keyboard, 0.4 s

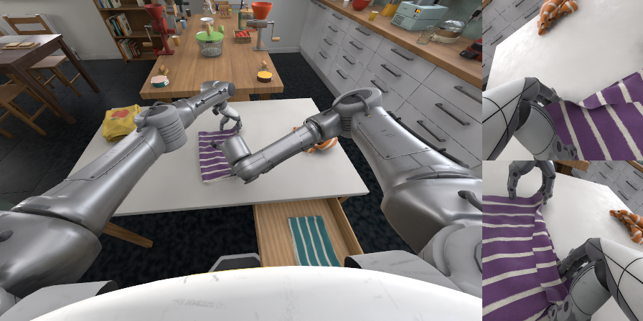R -17 590 404, -24 97 -6, 57 19 80, 55, tips 13 16 134, 25 86 136, 6 87 136, -12 87 131. L -64 589 639, -23 97 -7, -94 -24 -26, 55, tips 13 -15 134, 25 -87 136, 6 -86 135, -11 -86 131. Base. Camera 1415, 0 80 60, 100 0 0

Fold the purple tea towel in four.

R> r1 middle 1 -1 -1 L> r3 s1 x11 thumb 2 -6 0 index 0 7 -1 middle 0 6 0 ring 0 7 0
